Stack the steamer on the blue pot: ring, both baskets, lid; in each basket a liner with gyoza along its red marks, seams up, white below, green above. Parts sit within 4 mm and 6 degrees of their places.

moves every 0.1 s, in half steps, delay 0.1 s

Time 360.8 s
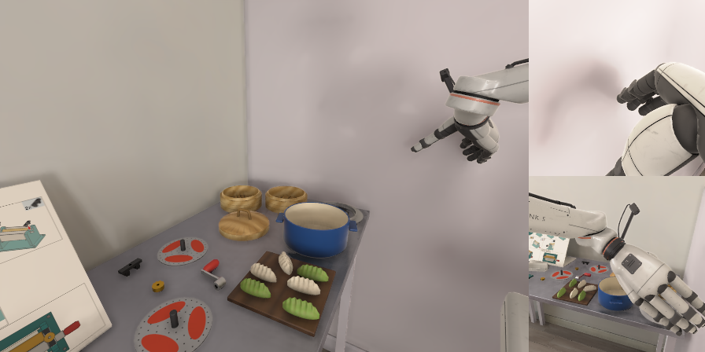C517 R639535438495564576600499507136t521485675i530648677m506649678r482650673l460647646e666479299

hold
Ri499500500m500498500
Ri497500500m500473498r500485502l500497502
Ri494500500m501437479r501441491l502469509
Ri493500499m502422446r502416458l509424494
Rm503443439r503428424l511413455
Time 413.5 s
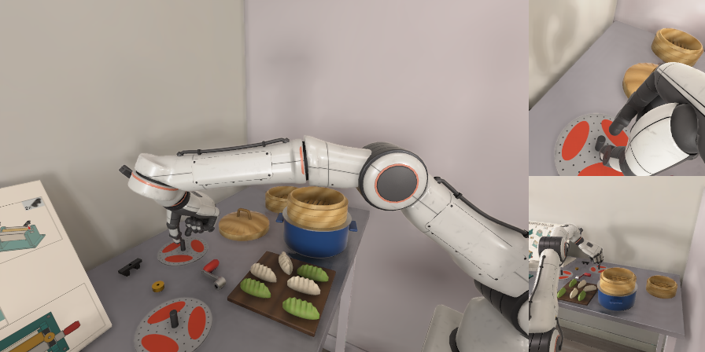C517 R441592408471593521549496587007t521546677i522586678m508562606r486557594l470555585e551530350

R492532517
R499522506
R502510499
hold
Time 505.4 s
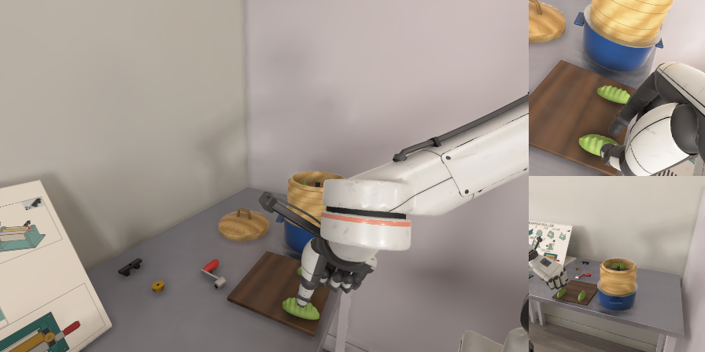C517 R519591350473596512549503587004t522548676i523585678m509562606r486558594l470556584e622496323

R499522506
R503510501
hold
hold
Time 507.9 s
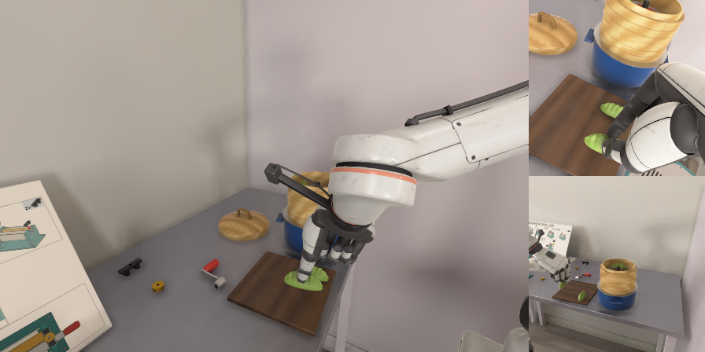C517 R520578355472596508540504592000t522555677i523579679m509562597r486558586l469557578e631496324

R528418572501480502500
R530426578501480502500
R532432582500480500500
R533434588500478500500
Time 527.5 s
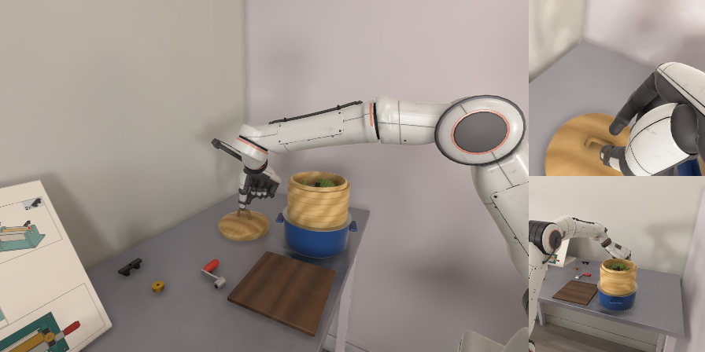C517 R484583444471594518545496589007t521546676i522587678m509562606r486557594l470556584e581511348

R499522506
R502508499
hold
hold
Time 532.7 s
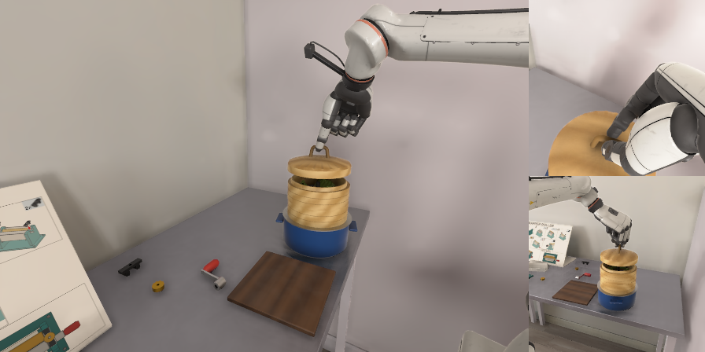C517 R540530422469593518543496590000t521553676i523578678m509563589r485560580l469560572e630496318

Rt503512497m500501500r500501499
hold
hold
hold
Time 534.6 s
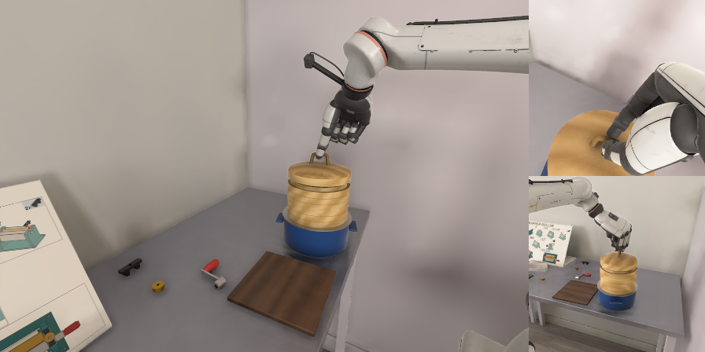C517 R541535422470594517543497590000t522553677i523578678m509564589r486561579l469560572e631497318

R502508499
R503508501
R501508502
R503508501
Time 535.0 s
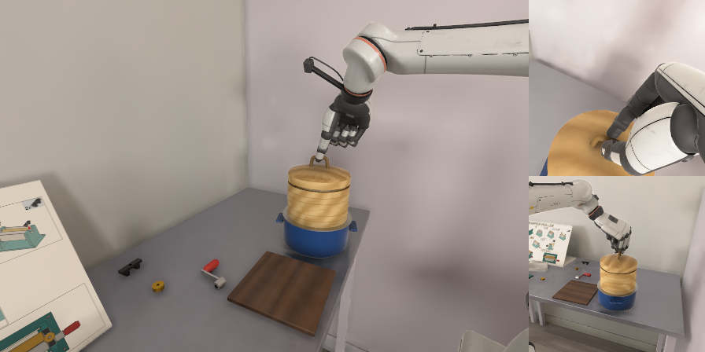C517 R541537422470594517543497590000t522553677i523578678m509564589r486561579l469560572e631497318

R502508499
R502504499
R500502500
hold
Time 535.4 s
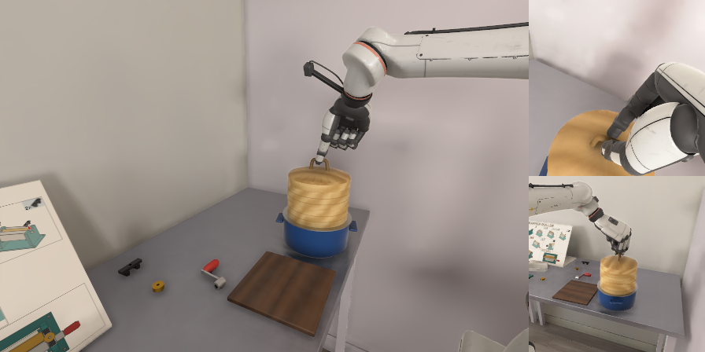C517 R541538422470594517543497590000t522553677i523578678m509564589r486561579l469560572e631497317

hold
Rt502509497i501491497
Rt500503499i500498499
Rt500499500i500501500
Rt500499500i500501500
Rt500498500i500502500
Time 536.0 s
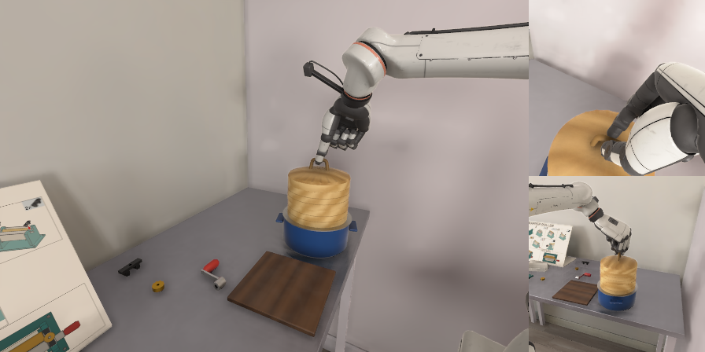C517 R541539422470594517543497590000t522552677i523580679m509564589r486561579l469560572e631497318

Rt500498500i500502500
Rt500494500i499507500m500500503r500499502l500499502
Rt500493500i499508500m500498506r500499505l501498505
Rt500495500i499506500m500498511r500498505l501497508
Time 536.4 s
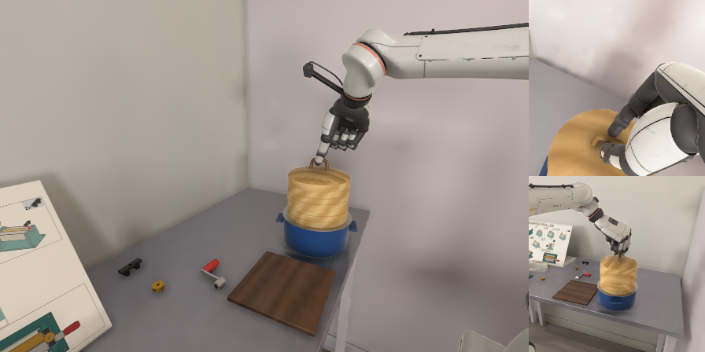C517 R541539422470594517543497590005t522548677i523584678m509564591r486560580l468559573e631497318

Rm500499506r500498509l501498504
Rm500500503r500499506l501497505
Rm500500503r500500505l501498504
Rt500501500m500500503r500500503l501499505
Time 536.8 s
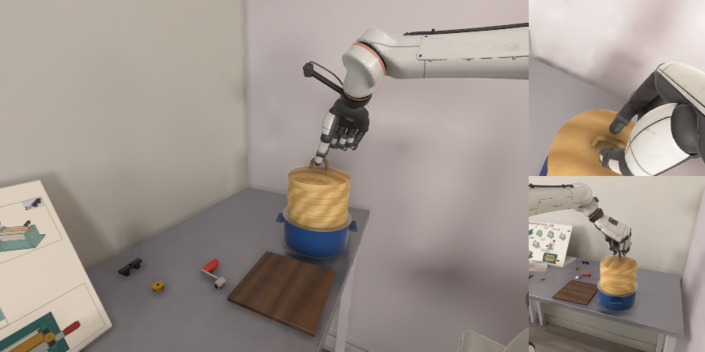C517 R541539422470594517543497590010t521544677i522588678m509562599r486558589l469555580e631497318

Rm500500503r500500503
Rm500500503
Rm500500503r500499502
Rm500500503
R502496499t500497500i499502500
R502488499t500492500i499508500
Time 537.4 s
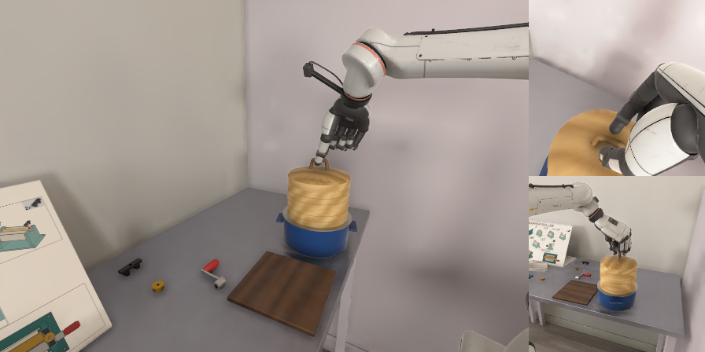C517 R541539422470594517543497590009t522545677i522588678m509562604r486557594l470555584e631497318

R502474499t500486500i499513500
R502452492t500483500i500517500
R501438478t500486500i500514500
R498438452
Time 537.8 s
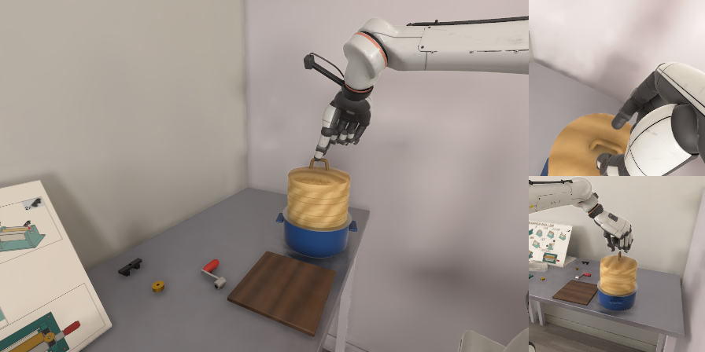C517 R541533421470594517543497590028t521532677i521601678m509562605r486557594l470555584e631497318

R496446425t500496500
R494460410
R495474409
R494484414
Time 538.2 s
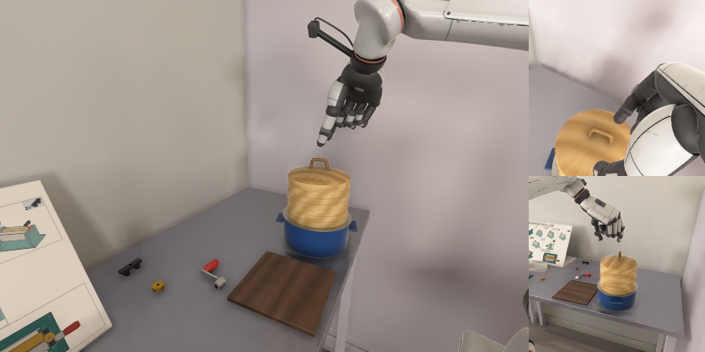C517 R540521407470594518544496590041t521524677i521609678m509562605r486557594l470555584e635497317

R496490425496498500500
R496496448
R500500469
R500502486
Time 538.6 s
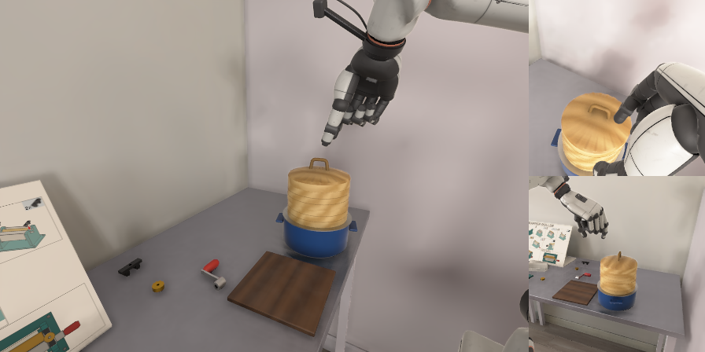C517 R538518391470594518543497590041t521524677i521609678m509562605r486557594l470555584e640498318

hold
hold
R501500502
hold
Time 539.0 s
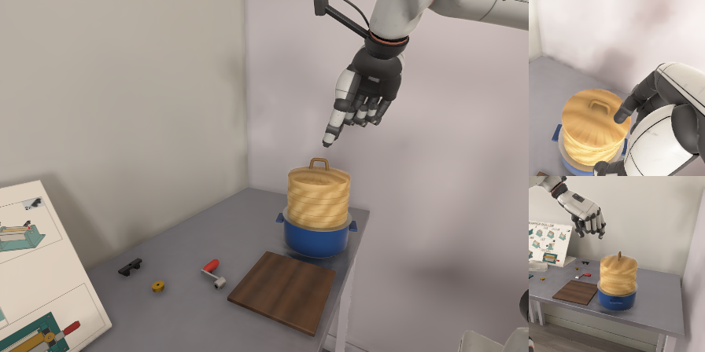C517 R538519389470594517543498590041t521524677i521609678m509562605r486557594l470555584e640498318

hold
hold
hold
hold
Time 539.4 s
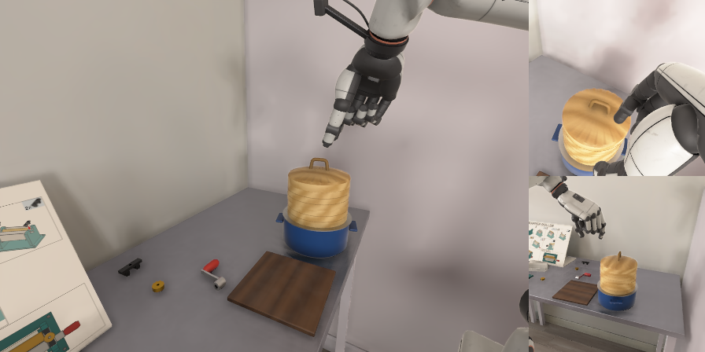C517 R538519390470594517543498590041t521524677i521609678m509562605r486557594l470555584e640498318

hold
hold
hold
hold
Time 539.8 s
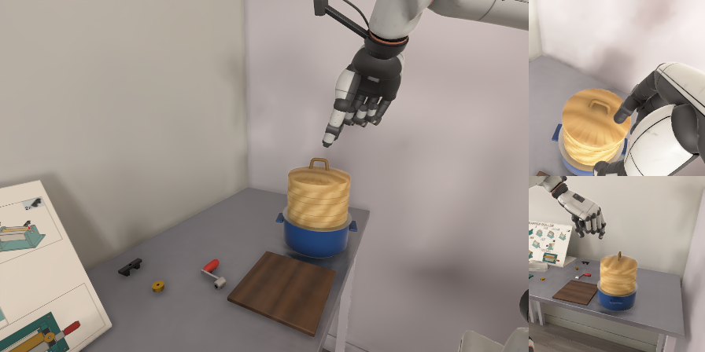C517 R538519390470594517543498590041t521524677i521609678m509562605r486557594l470555584e640498318

done
